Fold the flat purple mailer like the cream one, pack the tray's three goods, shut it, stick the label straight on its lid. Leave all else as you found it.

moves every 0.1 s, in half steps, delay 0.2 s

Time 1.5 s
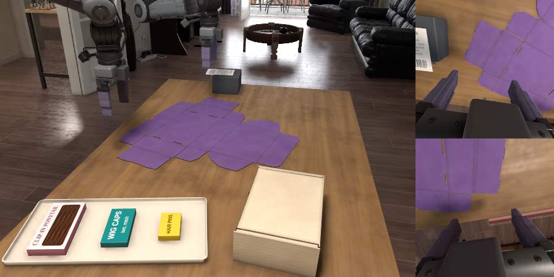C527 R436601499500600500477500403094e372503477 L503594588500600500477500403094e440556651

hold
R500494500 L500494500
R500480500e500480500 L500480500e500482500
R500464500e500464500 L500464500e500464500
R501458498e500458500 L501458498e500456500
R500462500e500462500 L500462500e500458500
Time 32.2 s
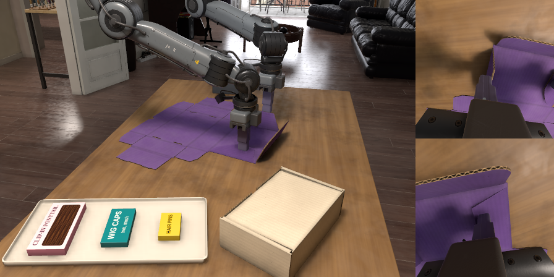C527 R527633497501600500451500413000e445540505 L548621533500600500452500412000e496542599

L477530462500500500500
L481536472
L487538480
L492534492
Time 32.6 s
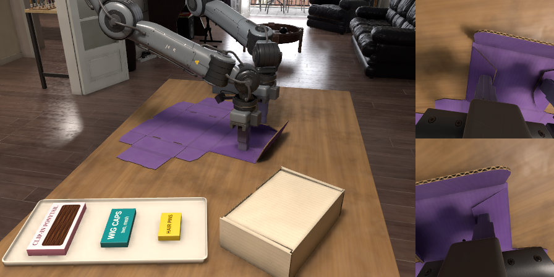C527 R527633497501600500451500413000e445540505 L544627525500600500452500412000e497539593

L494526499
L496522507
L494520510
L494516510
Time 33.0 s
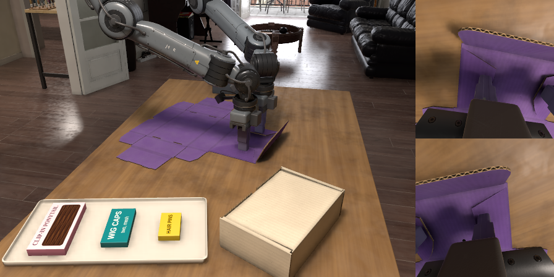C527 R527633497501600500451500413000e445540505 L543633524500600500452500412000e499537590

L494516510502500500500
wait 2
R490494509
R485474516
R470460530
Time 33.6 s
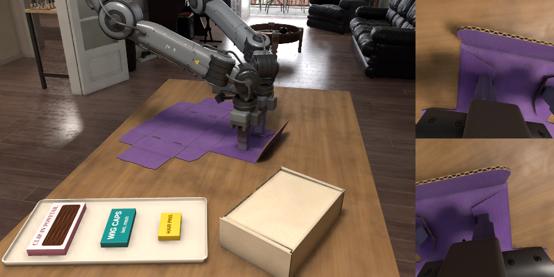C527 R527633497501600500451500413000e444541505 L543633524500600499452500412000e498537590

R453456538
R435472548
R425490548
R420506545
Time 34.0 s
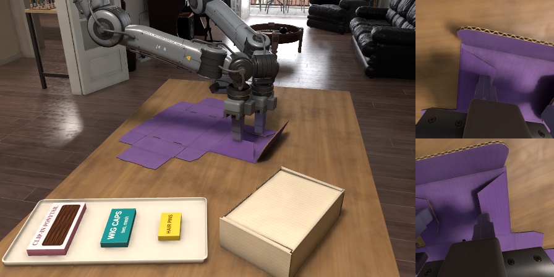C527 R520625503501600500451500413000e430548509 L543633524500600499452499412000e498537590

R423518541
R433534530
R447546521
R470542511
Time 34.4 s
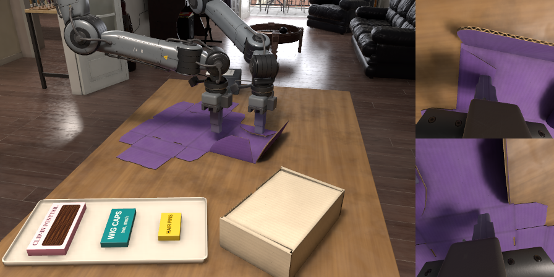C527 R504627512500600500451500413000e414552512 L543633524500600499452499412000e498537590

R488530503 L494512510
R496522499 L488492509
R494518501 L478470511
R494516501 L455458519
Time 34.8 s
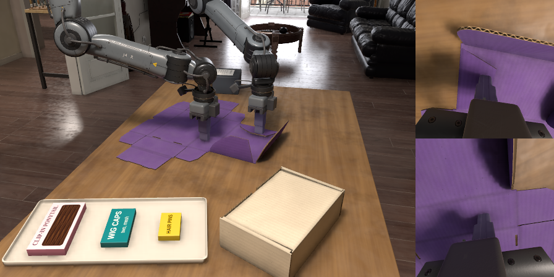C527 R498635514500600500451500413000e412553512 L543633524500600499452500412000e498538591

L436460532
L419476548
L417490559
L437498572
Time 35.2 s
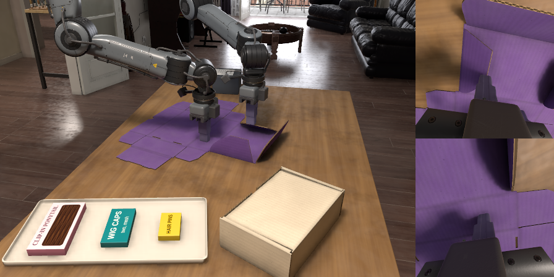C527 R498635514500600500452500413000e412552512 L532625529500600500452500412000e485547604

L469500585
L502504594e469512561
L522510595
L533518595499500502500
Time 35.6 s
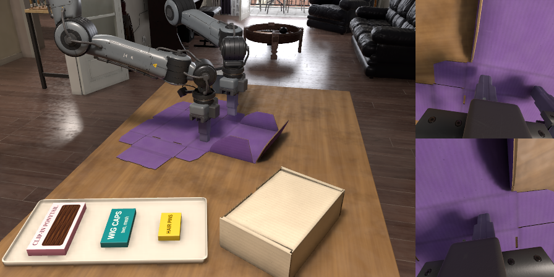C527 R498635514500600500452500413000e412553512 L521624545500600500452500413000e474552618

L530526592497500503500
L527536580497500503500
L521542565
L512536534498500500500
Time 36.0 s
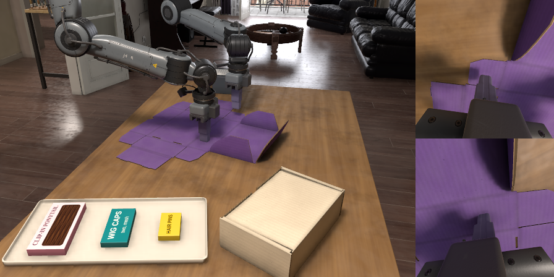C527 R498635514500600500452500413000e412553512 L528629565499600498451498413000e472552628

L502528508
L493516489
L488504484
L488502482
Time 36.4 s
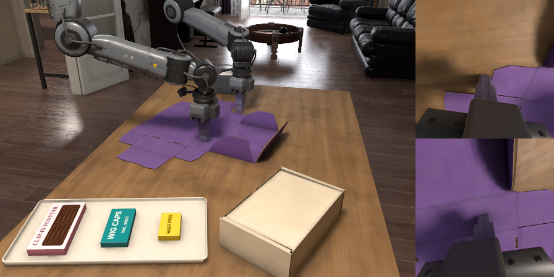C527 R498635514500600500452500413000e412553512 L530635571498600497452497413000e474552631

L489496486
L489486486
L488476484
L487468478
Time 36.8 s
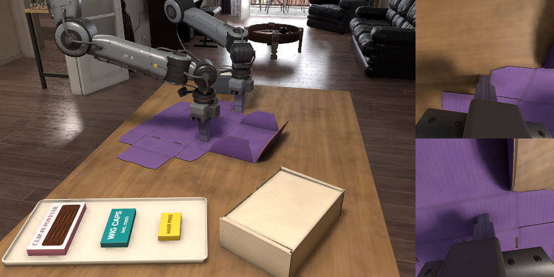C527 R498635514500600500452500413000e412553511 L530635570499600498452498412000e473552631

L484462475
L478458466
L474458459
L470464450
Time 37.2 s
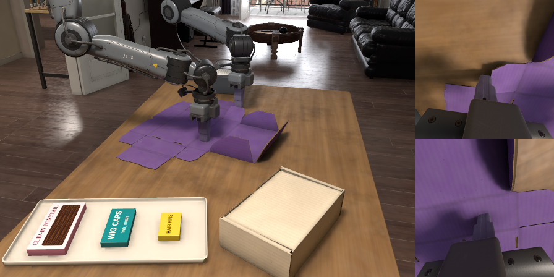C527 R498635514500600500451500413000e412553511 L529627568499600498452498412000e469553627

L466474444498500500500
L463486441502500500500
L463498441
L466514444502502500500
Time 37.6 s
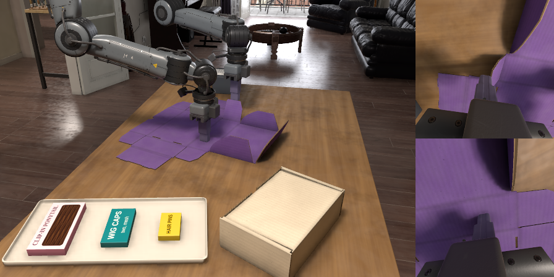C527 R498635514500600500451500413000e412553512 L523618559499600499452498412000e465553620

L469524448
L473532455
L476534460
L481540470e536494494
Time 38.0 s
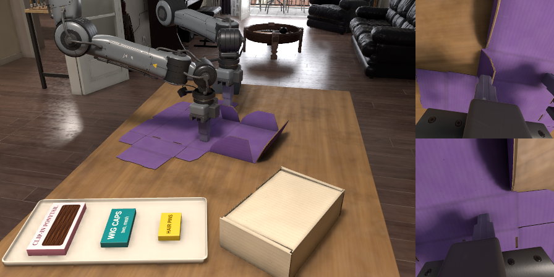C527 R498635514500600500451500413000e412553512 L517621547500600501451500413000e470553618

L487542478
L491538490
L495532497
L497526503
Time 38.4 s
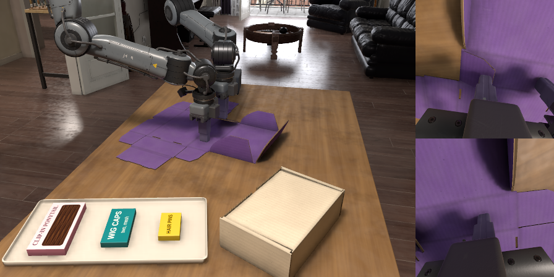C527 R498635514500600500451500413000e412553512 L513630541500600500451500413000e477552616

L496520507
L496518507
hold
L496516507502500500500
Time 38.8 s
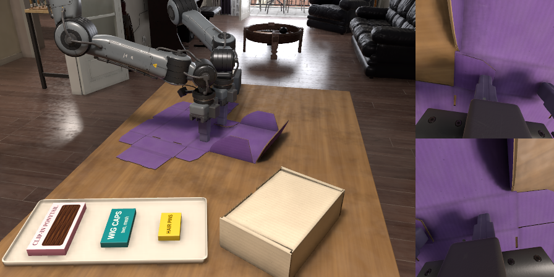C527 R498635514500600500451500413000e412552512 L513633540500600499451499413000e478551616

hold
hold
R492496500
R488476493
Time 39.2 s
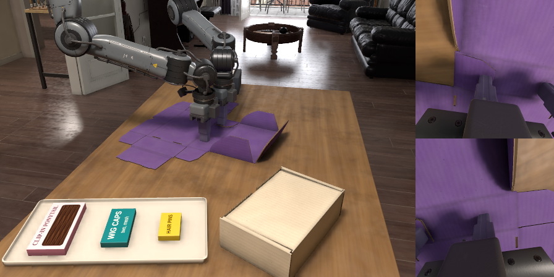C527 R498635514500600500451500413000e412553512 L513633540500600500451500413000e478551616

R478462466
R465466440
R458486426502500500500
R456502420
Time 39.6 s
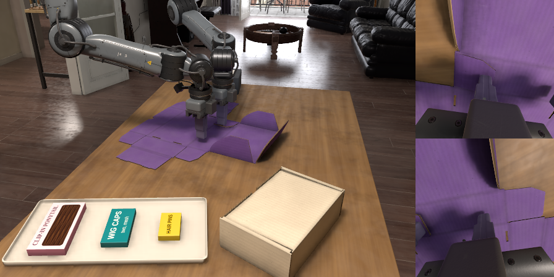C527 R494629507500600500451500413000e406553512 L513633540500600499451500413000e478551616

R454510418502500500500e474500496
R455512422504500499500e480500494
R464520433e488500495
R471528447e494498491
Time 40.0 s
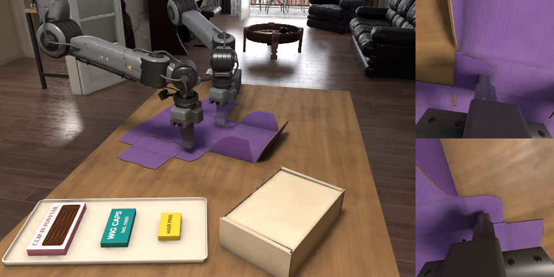C527 R484630489501600502452503413000e400553511 L513633540500600499451500413000e478551616

R483528473500500500500e497498488
R494522493e499500488
R505514511e503500493
R508506519
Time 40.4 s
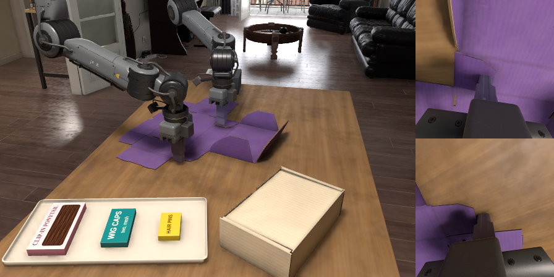C527 R480635482501600503452503413000e399553509 L513633540500600499451500413000e478551616

R508500519
R506496515501500498500
R503486514
R505476513
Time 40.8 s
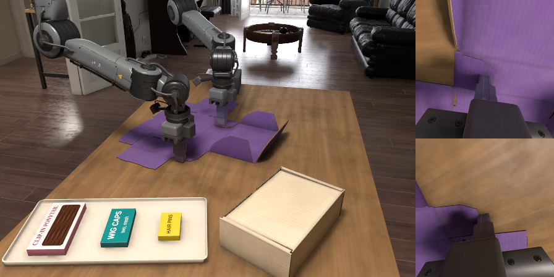C527 R481635484501600502451502413000e400553509 L513633540500600500451500413000e478551616

R507468519
R510462524
R516458533
R520458541
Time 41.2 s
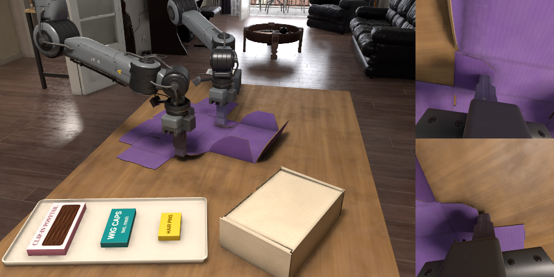C527 R482628485501600502451502413000e399553512 L513633540500600500451500413000e478551616

R524464550502500500500
R528472557500500500500
R531486561
R531498561498500500500
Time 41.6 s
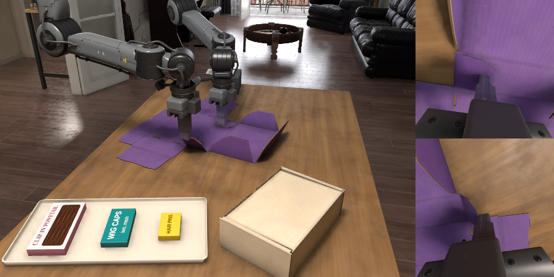C527 R487619493501600501451502413000e400553515 L513633540500600500451500413000e478551616

R530512559
R527516553498500500500
R524526550
R522536542
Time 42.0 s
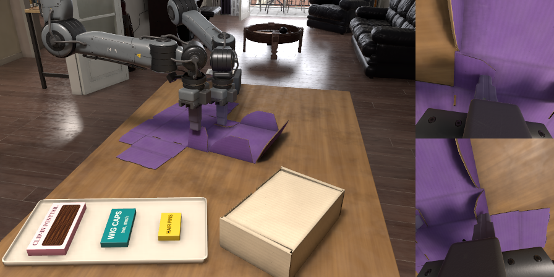C527 R493620506500600500451500413000e404553513 L513633540500600500451500413000e478551616

R516542531
R511542522
R505538513
R501532506
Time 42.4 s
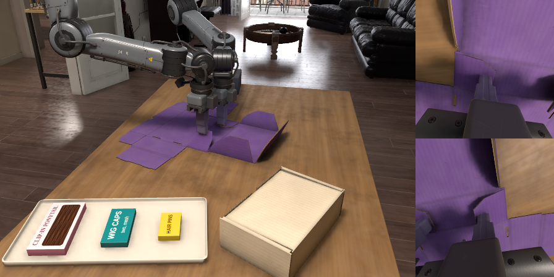C527 R497629513500600500451500413000e410553511 L513633540500600499451500413000e478551616

R494526501
R492520500
R492518500
hold
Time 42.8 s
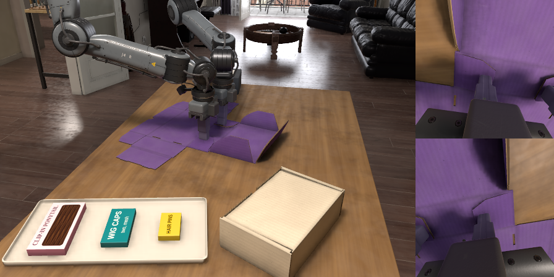C527 R498633513501600500451500413000e411553511 L513633540500600499451500413000e478551616

hold
L489494505
L477472505
L452456513
L432456524
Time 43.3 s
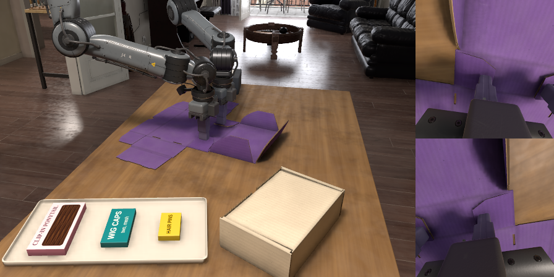C527 R498633513501600500451501413000e411553511 L511630541500600500451500413000e475552617

L417476538
L411496548
L411508552
L412514554
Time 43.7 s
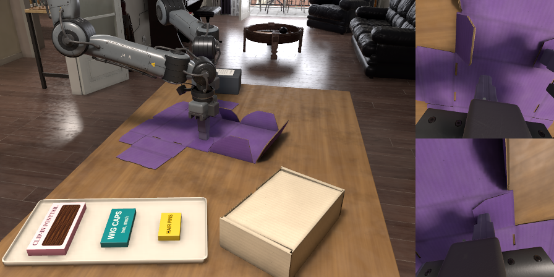C527 R498633513501600500451501413000e411553511 L494624548500600500451500413000e464553628

L414516553
L414518553
L419524550
L432530543e536486541
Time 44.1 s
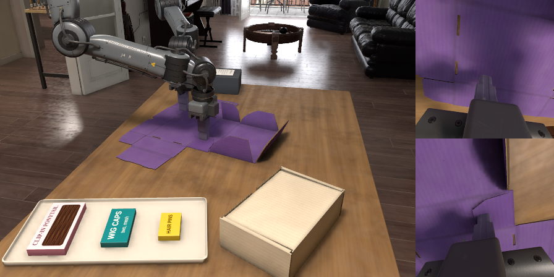C527 R498633513501600500451501413000e411553511 L475628559500600500451500413000e463550644

L461532526
R490514500 L488530509
R489494505 L496524501
R482472512 L497518503
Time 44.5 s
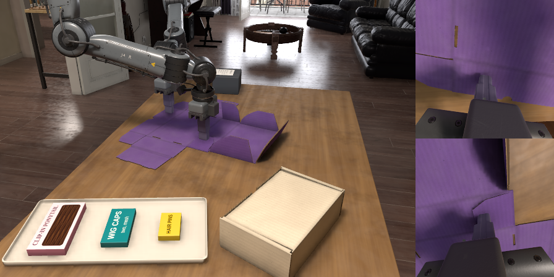C527 R498633513501600500451501413000e411553511 L466634565500600500451500413000e469549649

R461460526 L497516503
R438458533
R416474536
R408488530
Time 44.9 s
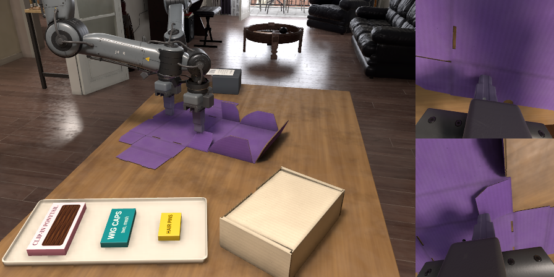C527 R490625518500600500451500413000e401553512 L466635565500600500451500413000e469549649

R401498515
R400502501
R398504495
R400504493
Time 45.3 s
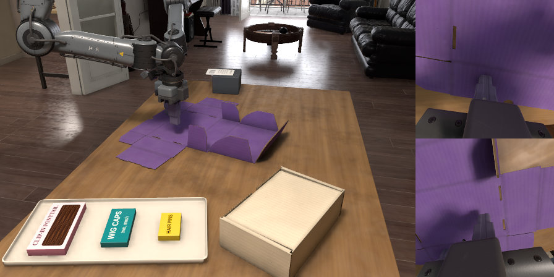C527 R469624522500600500451500413000e381551511 L466635565500600500451500413000e469549649

R399506491
R402508484e420462476
R412516467502500500500e428462492
R426524449504500499500e442468516
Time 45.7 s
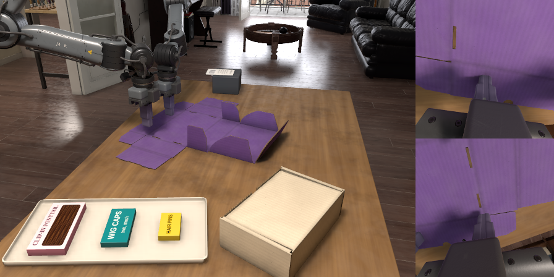C527 R448625520500600500451500413000e362543506 L466635565500600500451500413000e469549649

R442534446504500499500
R458542450504500499500
R477538473
R494528493
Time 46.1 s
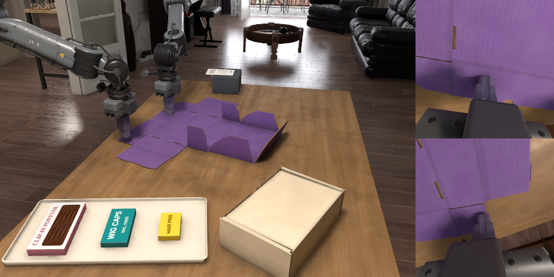C527 R435632509501600503451503413000e353538509 L466635565500600500451500413000e469549649

R506514509
R508504517
R509502521
R508496517501498498500
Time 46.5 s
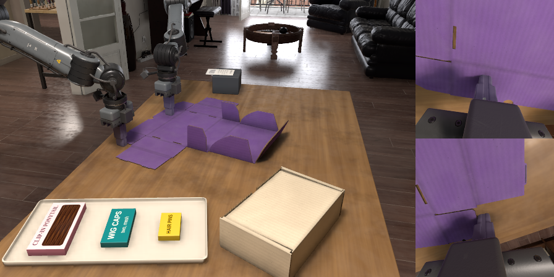C527 R434635509501600502451502413000e354539508 L466635565500600500451500413000e469549649

R505486513
R506474515
R508466519
R512460524
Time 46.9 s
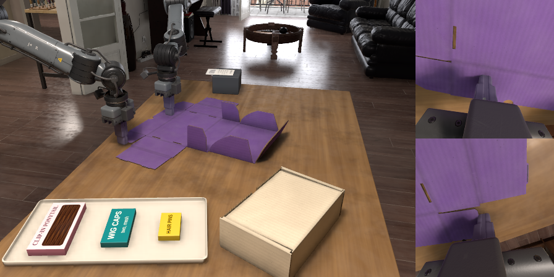C527 R435633510501600502451502413000e353538508 L466635565500600500451501413000e469549649

R516456533
R522456542
R526464551
R530472557502500500500
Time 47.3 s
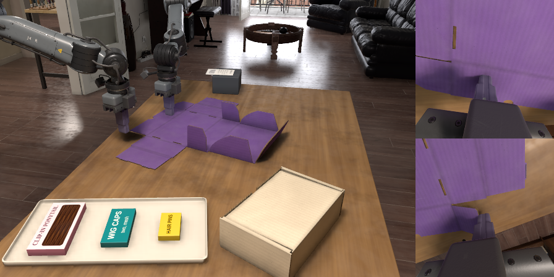C527 R437623514501600501451502413000e352538510 L466635565500600500451501413000e469549649

R533486560500500500500
R533498562498500500500
R530512557
R526514551498500500500
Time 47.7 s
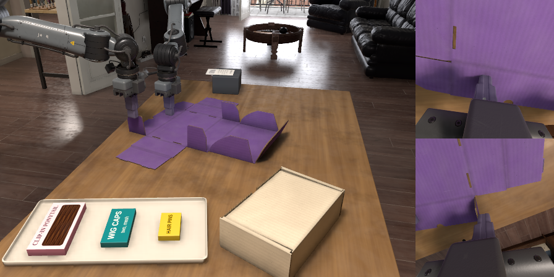C527 R444619526500600501451501413000e359541504 L466635565500600500451500413000e469549649

R523526546
R520534541
R516540531
R511542522
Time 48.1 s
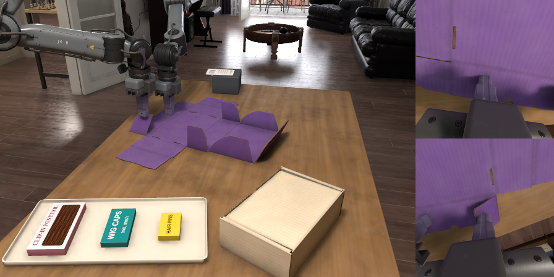C527 R449624536500600499451499413000e370546499 L466635565500600500451500413000e469549649

R505538513
R499532504
R496526499
R495520497
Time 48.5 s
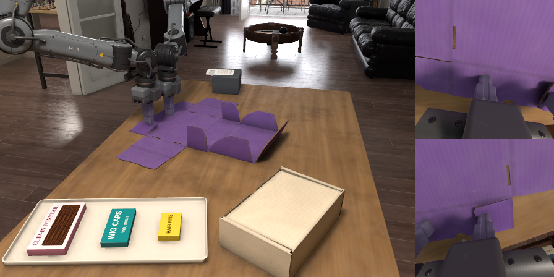C527 R451632539500600500451500413000e375548500 L466635565500600500451500413000e469549649

R495518497
hold
hold
L497494505
L501474512
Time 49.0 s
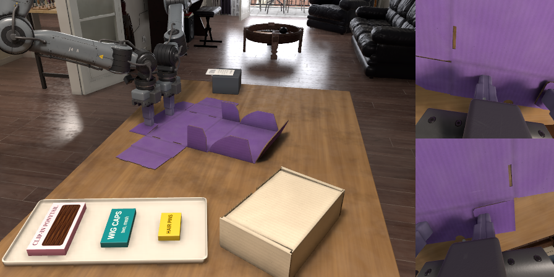C527 R451633539500600500451500413000e375548501 L466635565500600500451500413000e469549649

L517462537
L535468562
L543486578498500500500
L545502580496500501500e498468562
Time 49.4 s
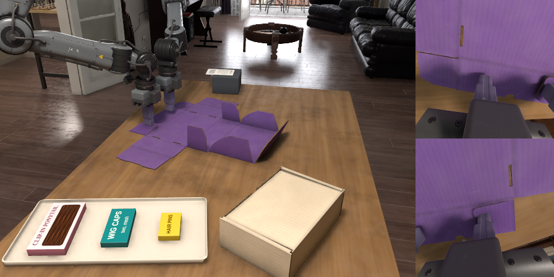C527 R451633539500600501451501413000e375548501 L468629571500600500451500413000e465546657

L545508580e507468556
L545510578498500500500e508468552
L539520569499500502500e514470542
L529528555499500502500e517478529
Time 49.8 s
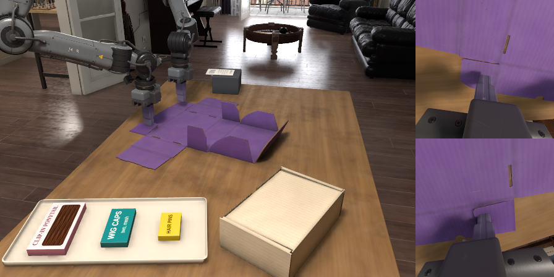C527 R451633539500600501451501413000e375548501 L478629588499600498451498413000e465539670

L517528527
L504524507
L493514489
L488504482
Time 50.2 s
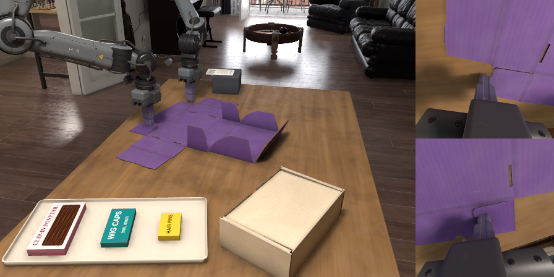C527 R451633539500600501451501413000e375548501 L484635597498600497451496413000e468536673

L487500480
L490496486
L490486486
L490474486496500501500
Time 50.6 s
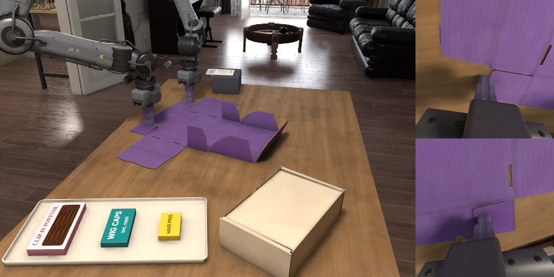C527 R451633539500600500451500413000e375548500 L483635596499600499451498413000e468537672

L487466480
L484460475
L480456466
L476456458
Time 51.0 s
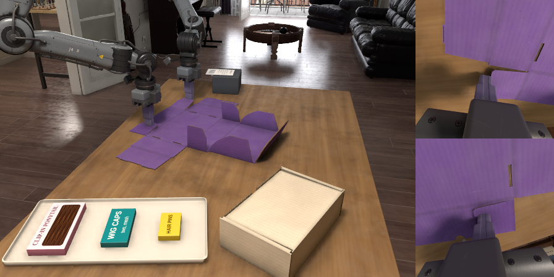C527 R451633539500600500451500413000e375548500 L483629595499600499451499413000e465537672

L470462450
L466472444498500500500
L465484438500500500500
L465498438502500500500
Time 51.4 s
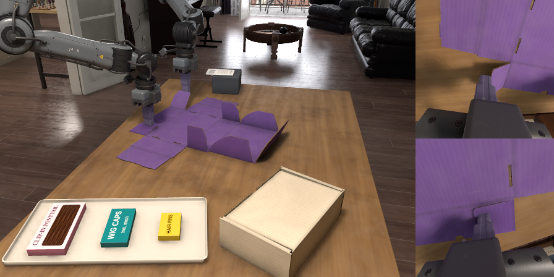C527 R451633539500600500451500413000e375548500 L479620588499600499451498413000e456541666

L468510444
L472514449
L474524453500500500500
L478532458
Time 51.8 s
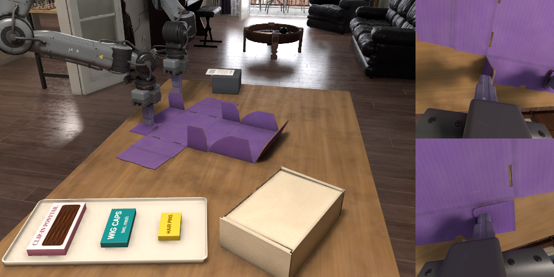C527 R451633539500600501451501413000e375548501 L471620575500600500451500413000e460546658

L482540467e552510467
L487542478
L493538489
L496532499
